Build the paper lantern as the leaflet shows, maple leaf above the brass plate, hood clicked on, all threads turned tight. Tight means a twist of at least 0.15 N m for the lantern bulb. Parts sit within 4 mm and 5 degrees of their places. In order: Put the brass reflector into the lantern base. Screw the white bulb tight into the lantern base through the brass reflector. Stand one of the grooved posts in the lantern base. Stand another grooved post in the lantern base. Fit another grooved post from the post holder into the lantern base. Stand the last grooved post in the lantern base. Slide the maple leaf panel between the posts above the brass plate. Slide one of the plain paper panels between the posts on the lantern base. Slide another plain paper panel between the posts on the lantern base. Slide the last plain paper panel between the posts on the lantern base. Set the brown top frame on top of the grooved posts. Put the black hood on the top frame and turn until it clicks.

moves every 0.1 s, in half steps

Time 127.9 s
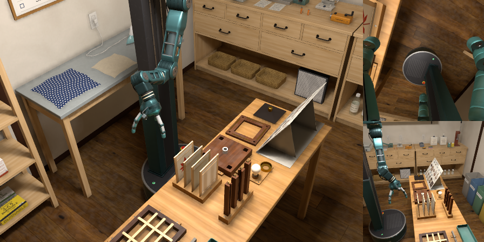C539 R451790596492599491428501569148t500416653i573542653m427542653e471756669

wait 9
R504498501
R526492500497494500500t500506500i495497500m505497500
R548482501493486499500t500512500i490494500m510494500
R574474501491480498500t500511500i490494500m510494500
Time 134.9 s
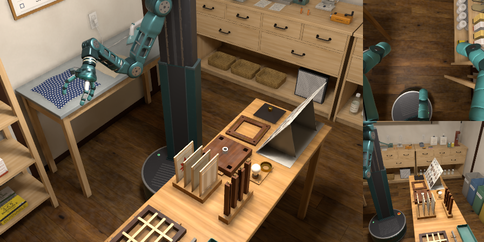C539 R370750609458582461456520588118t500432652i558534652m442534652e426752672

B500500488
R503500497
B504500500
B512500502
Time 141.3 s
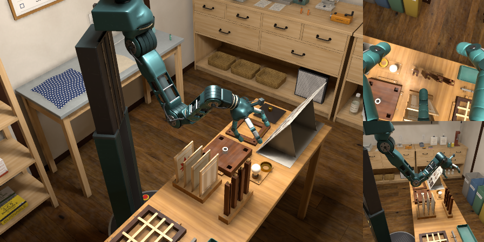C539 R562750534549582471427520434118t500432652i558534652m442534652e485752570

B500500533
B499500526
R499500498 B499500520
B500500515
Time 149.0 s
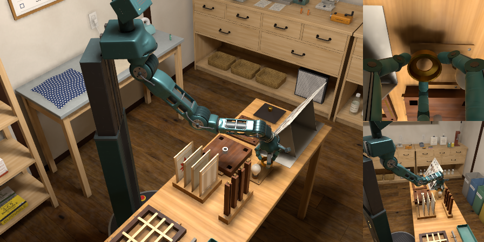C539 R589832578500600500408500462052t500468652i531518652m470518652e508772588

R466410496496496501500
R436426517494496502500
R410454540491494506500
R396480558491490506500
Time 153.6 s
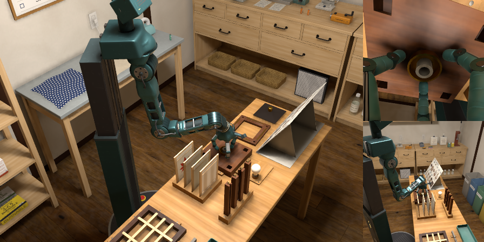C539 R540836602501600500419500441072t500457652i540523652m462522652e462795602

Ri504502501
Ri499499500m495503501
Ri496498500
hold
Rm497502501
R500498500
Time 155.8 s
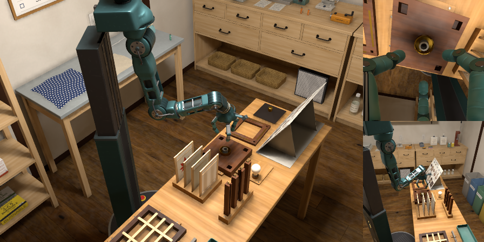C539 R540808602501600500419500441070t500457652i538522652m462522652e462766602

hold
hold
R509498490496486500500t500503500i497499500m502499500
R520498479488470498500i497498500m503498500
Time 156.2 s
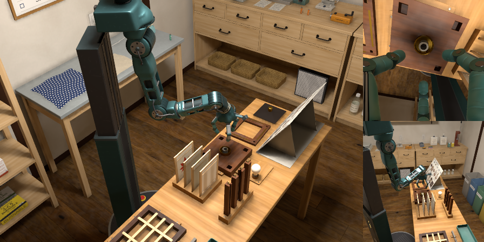C539 R541808601501600499421500438069t500458652i537522652m463522652e463766602

R529500469482456498500t500508498i490494498m510494498
R535500463478444498500t500501500i499500500m500500501
R539500457476436499500i501500501m499500501
R540500454476434499500
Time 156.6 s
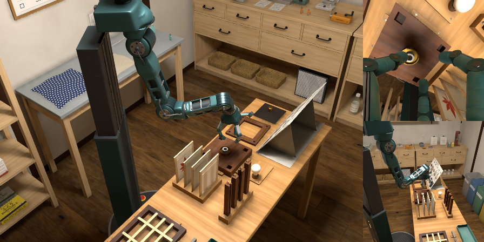C539 R548808593506599484451489414061t500461652i533519652m466520652e473764599

R542502453473432498500
R542502453473432498500
R540502454475432497500
R539502452475432497500
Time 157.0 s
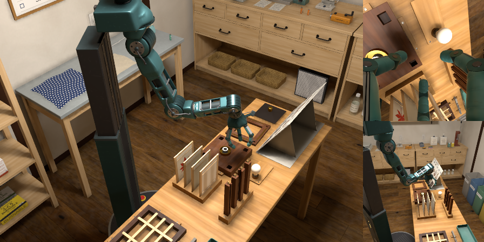C539 R556808584517595473492474404063t500460652i535520653m465520653e482761596

R537504453473430498500
R538504455474430499500
R537506458474430499500
R535510458476432499500
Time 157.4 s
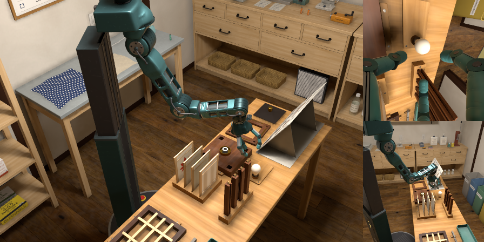C539 R566809573536588469544454422063t500460652i535520653m465520653e489757594

R528514463476434499500
R524516469478438498500
R518516480480446499500
R512518487486458501500
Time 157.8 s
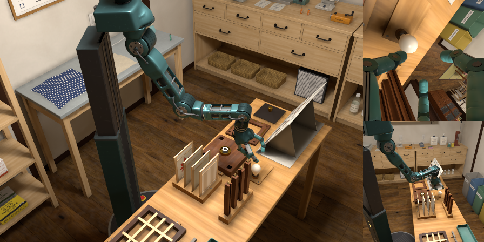C539 R571813566550583474571444457063t500460652i535520653m465520653e492756592

R506520493492476501500
R501520497
R498512501
hold
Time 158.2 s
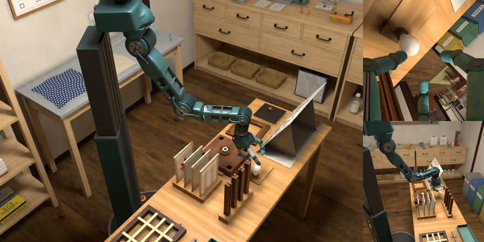C539 R572816565552582477576443467063t500460652i535520653m465520653e492756591

R501500502
hold
hold
R502508499
R502518499499500498500
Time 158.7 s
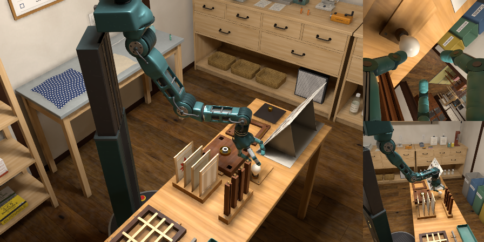C539 R572818565552582477575443467063t500460652i535520653m465520653e492755591

R502522499
R501526502
R501536502
R500548500502500499500
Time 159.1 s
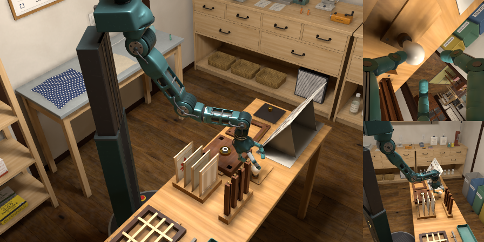C539 R573825565553582477575442467063t500460652i535520653m465520653e493755591

R500546500
R500538500
R500528500
R500520500
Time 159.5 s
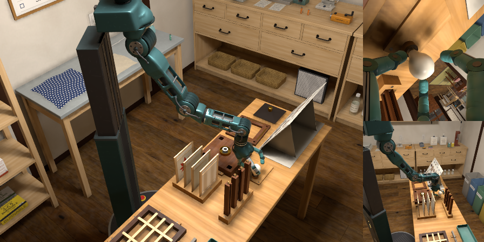C539 R573832565553582477575442467063t500460652i535520653m465520653e495753590

hold
hold
hold
Rt500504500i495497500m504497500
hold
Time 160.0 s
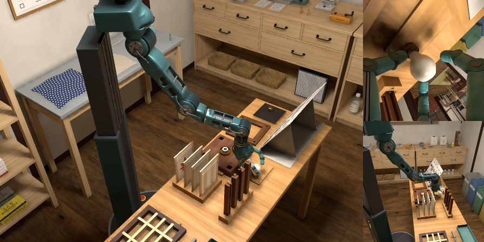C539 R573833565553582477575442467062t500461652i534520653m466520653e496753590

Rt500504500i495497500m504497500
Rt500504500i495497500m504497500
Rt500504500i495497500m504497500
Rt500504500i495497500m504497500
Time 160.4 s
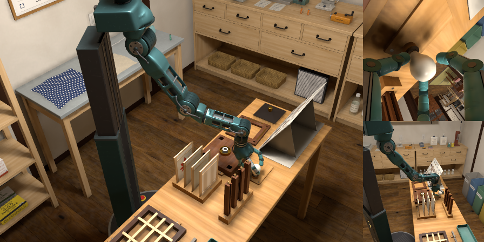C539 R573833565553582477575443467049t500467652i528516653m471516653e496753590

Rt500504500i495497500m504497500
Rt500504500i495497500m504497500
Rt500504500i495497500m504497500
Rt500502499i496498498m504498498
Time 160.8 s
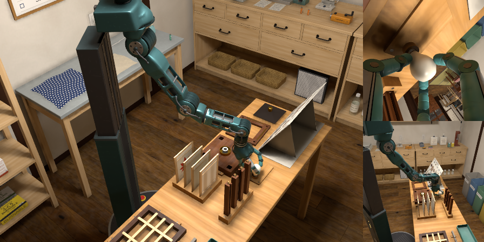C539 R573833565553582477575443467041t500470653i524514653m475515653e496753590

Rt500507498i490494495m510494496
Rt500512496i484491492m516491493
R500488500500498500500t500513495i483490492m516491493
R498462501500496500500
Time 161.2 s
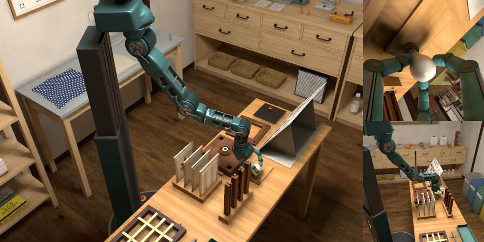C539 R573832565553582478575443467039t500471652i522513652m476514652e496753590

R495452504501480502500m516491493
R489460511502452506500
R483470517503428507500
R478474526503416507500
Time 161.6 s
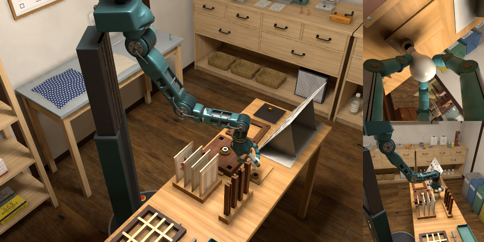C539 R571823568554584496583445492038t500471652i522513652m476514652e492755590

R474476532503412507500
R472478537503410507500
R470480540503410507500
R469480540502410506500
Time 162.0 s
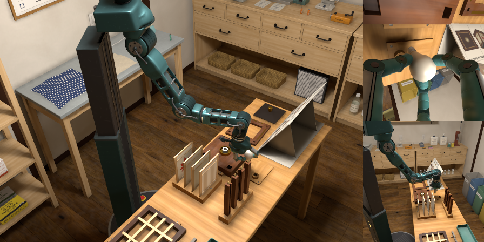C539 R564819577541586530574450545038t500471652i522513652m476514652e492755589

R469480542502410506500
R468484545504410505500
R469486542503410503500
R467488541505410502500
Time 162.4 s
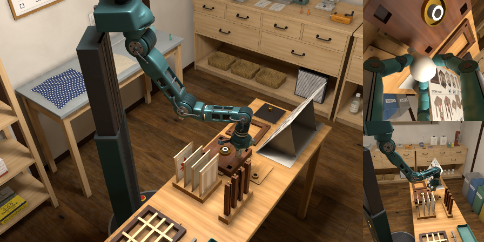C539 R556815586510586550532450580038t500471652i522513652m476514652e493755591

R467488541507410502500
R467490541506410500500
R468494538507410497500
R465496537510410498500
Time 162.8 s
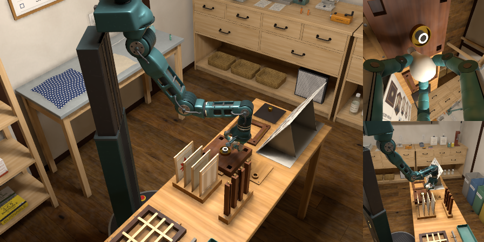C539 R548813595476584549476446581038t500471652i522513652m476514652e494755595

R468498534510412498500
R473502530509416496500
R479508523509426496500
R485510517507440497500
